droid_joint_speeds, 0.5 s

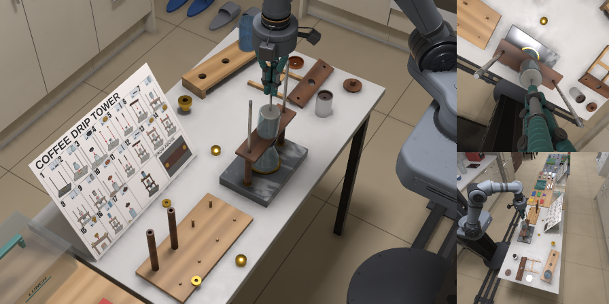R joints 30 -71 25 83 -25 86 -59, 485 172 301, 0 0 -100, 97 -26 0, 4. Torso joints 770. Base. Camera -74 1192 1369, 37 -55 -74, -83 -56 0

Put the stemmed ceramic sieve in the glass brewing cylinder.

[0.01, -0.01, -0.01, 0.02, 0.00, -0.01, 0.01, 0.99, 0.001, 0.000, 0.000, 0.000]
